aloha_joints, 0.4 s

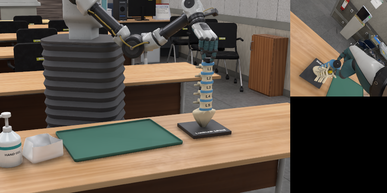R joints 42 -1 85 -30 -100 41, 576 -305 308, 0 0 -100, 60 -80 0, 20, tips 14 22 124, 15 70 125, 7 45 63, -10 43 56, -22 42 51. Torso joints 387. Base. Camera 598 -1902 575, -16 95 -26, 99 17 1
[0.729, -0.015, 1.481, -0.520, -1.742, 0.721, 0.21, 0.014, 0.022, 0.124, 0.015, 0.070, 0.125, 0.007, 0.045, 0.063, -0.010, 0.043, 0.056, -0.022, 0.042, 0.051, 0.387, 0.000, 0.000, 0.000]

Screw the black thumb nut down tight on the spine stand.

[0.649, 0.247, 1.696, 0.269, -1.675, -0.002, 0.22, 0.015, 0.021, 0.124, 0.015, 0.072, 0.125, 0.006, 0.043, 0.072, -0.010, 0.041, 0.064, -0.021, 0.040, 0.056, 0.387, 0.000, 0.000, 0.000]
